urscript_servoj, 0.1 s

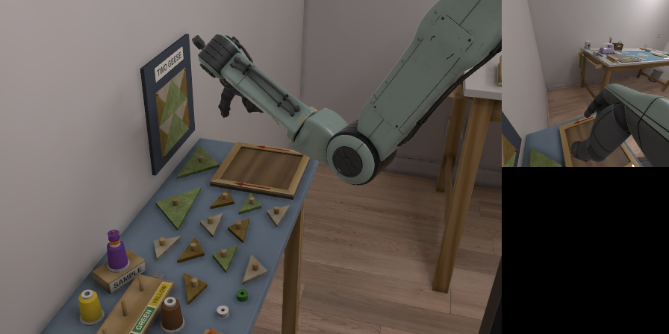R joints 34 21 93 -44 -97 106, 481 -461 1028, 30 -38 -88, -80 -61 -1, 37, tips 20 18 149, 20 96 150, 8 53 89, -14 49 80. Torso joints 772. Base. Camera 356 760 1603, 7 -85 -52, -100 -8 -1
servoj([0.5964, 0.3624, 1.6199, -0.7643, -1.6909, 1.8563])
rq_move(174)
set_thumb([0.020, 0.018, 0.149])
set_index([0.020, 0.096, 0.150])
set_middle([0.008, 0.053, 0.089])
set_ring([-0.014, 0.049, 0.080])
set_torso([0.772])
set_base([0.000, 0.000, 0.0000])

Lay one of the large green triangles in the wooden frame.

servoj([0.5951, 0.3947, 1.5209, -0.7416, -1.6454, 1.8983])
rq_move(203)
set_thumb([0.020, 0.027, 0.149])
set_index([0.020, 0.085, 0.150])
set_middle([0.007, 0.052, 0.090])
set_base([0.000, 0.000, -0.0001])
